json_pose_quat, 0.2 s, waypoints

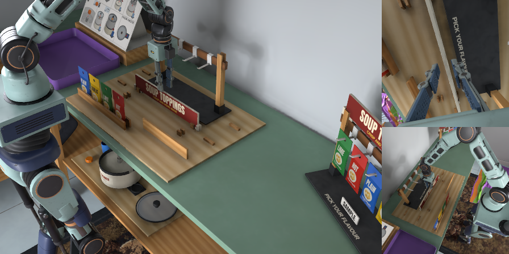R 533 -25 123, 1 0 -100, 100 2 1, 31. Base. Camera -392 -1250 1050, 53 61 -59, 76 -65 0
{"arm": {"position": [0.533, -0.025, 0.123], "rotation": [0.006, 0.701, 0.713, 0.005], "gripper": 0.031}, "base": [0.000, 0.000, 0.000]}

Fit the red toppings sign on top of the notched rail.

{"arm": {"position": [0.534, -0.026, 0.124]}}
